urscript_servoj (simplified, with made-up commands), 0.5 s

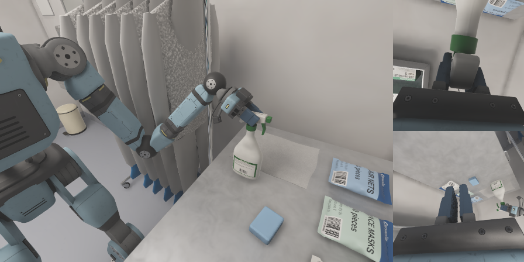R joints 88 35 -68 117 -90 91 -156, 503 -87 1280, 18 29 -94, -85 53 0, 8. L joints 18 16 31 113 32 -81 -20, 589 559 1124, 87 -1 -50, 0 100 -1, 24. Torso joints 397. Camera 757 47 1447, -51 64 -58, 81 59 -6
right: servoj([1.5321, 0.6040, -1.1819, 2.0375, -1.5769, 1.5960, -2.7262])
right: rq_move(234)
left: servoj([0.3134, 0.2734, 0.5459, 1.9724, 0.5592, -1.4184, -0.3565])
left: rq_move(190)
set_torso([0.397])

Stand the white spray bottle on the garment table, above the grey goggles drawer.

right: servoj([1.5326, 0.6045, -1.1816, 2.0403, -1.5768, 1.5963, -2.7243])
right: rq_move(231)
left: servoj([0.2486, 0.2935, 0.3884, 2.0826, 0.4828, -1.3845, -0.1748])
left: rq_move(254)
